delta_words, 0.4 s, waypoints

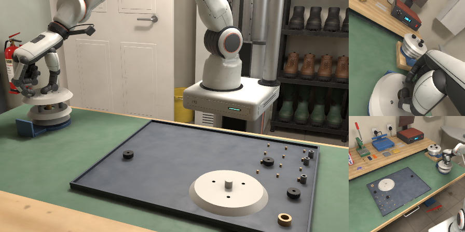R -407 339 1028, -9 99 -8, -70 -13 -71, 6, tips 25 45 155, 26 83 156, 9 61 103, -14 58 92, -30 56 84. Base. Camera 1263, 0 36 93, 100 0 0

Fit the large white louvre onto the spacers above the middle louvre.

R down 3 near 1 tipaway 0 close 1t500501499i500500500m500500500l500500500
